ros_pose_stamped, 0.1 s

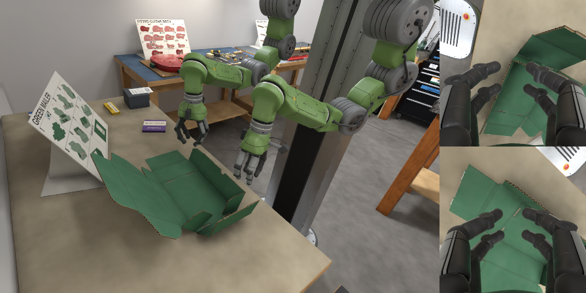R 468 -142 134, 0 0 -100, -60 80 0, 26, tips 18 -21 147, 18 21 147, -18 21 146, -18 -21 147. L 425 112 139, 12 3 -99, 93 36 12, 34, tips 18 25 147, 18 -25 147, -18 -25 147, -18 25 146. Base. Camera 869 490 611, -54 -63 -56, -80 59 9
right_pose: {position: {x: 0.4679, y: -0.1420, z: 0.1338}, orientation: {x: -0.319, y: 0.948, z: 0.001, w: 0.003}}
right_gripper: {position: 0.0259}
right_thumb: {thumb_x: 0.0183, thumb_y: -0.0208, thumb_z: 0.1465}
right_index: {index_x: 0.0184, index_y: 0.0211, index_z: 0.1468}
right_middle: {middle_x: -0.0184, middle_y: 0.0210, middle_z: 0.1460}
right_ring: {ring_x: -0.0184, ring_y: -0.0211, ring_z: 0.1465}
left_pose: {position: {x: 0.4252, y: 0.1119, z: 0.1386}, orientation: {x: 0.565, y: 0.823, z: 0.046, w: 0.040}}
left_gripper: {position: 0.0337}
left_thumb: {thumb_x: 0.0184, thumb_y: 0.0249, thumb_z: 0.1468}
left_index: {index_x: 0.0184, index_y: -0.0248, index_z: 0.1465}
left_middle: {middle_x: -0.0184, middle_y: -0.0248, middle_z: 0.1465}
left_ring: {ring_x: -0.0184, ring_y: 0.0249, ring_z: 0.1463}
base: {forward: 0.0000, left: 0.0000, turn_left: 0.000}

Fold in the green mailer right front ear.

right_pose: {position: {x: 0.4786, y: -0.1761, z: 0.1379}, orientation: {x: -0.201, y: 0.980, z: 0.000, w: 0.000}}
right_gripper: {position: 0.0255}
right_thumb: {thumb_x: 0.0183, thumb_y: -0.0209, thumb_z: 0.1465}
right_index: {index_x: 0.0184, index_y: 0.0210, index_z: 0.1469}
right_middle: {middle_x: -0.0184, middle_y: 0.0208, middle_z: 0.1459}
right_ring: {ring_x: -0.0184, ring_y: -0.0221, ring_z: 0.1463}
left_pose: {position: {x: 0.4228, y: 0.0713, z: 0.1214}, orientation: {x: 0.635, y: 0.765, z: 0.077, w: 0.073}}
left_gripper: {position: 0.0339}
left_index: {index_x: 0.0184, index_y: -0.0251, index_z: 0.1466}
left_middle: {middle_x: -0.0184, middle_y: -0.0246, middle_z: 0.1466}
left_ring: {ring_x: -0.0184, ring_y: 0.0255, ring_z: 0.1464}
base: {forward: 0.0000, left: -0.0001, turn_left: 0.000}
